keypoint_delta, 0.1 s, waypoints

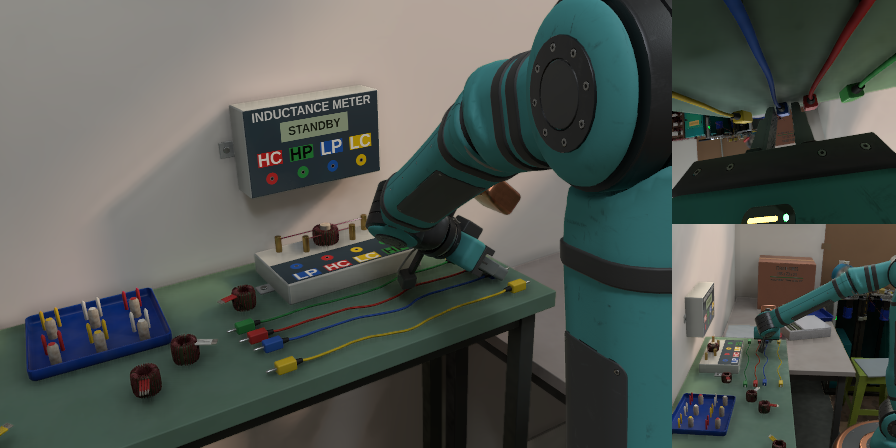R 228 472 946, 70 62 36, -46 0 89, 22. Camera 488, -2 37 93, 100 6 0

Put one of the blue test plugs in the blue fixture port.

R502500500489501519508501481
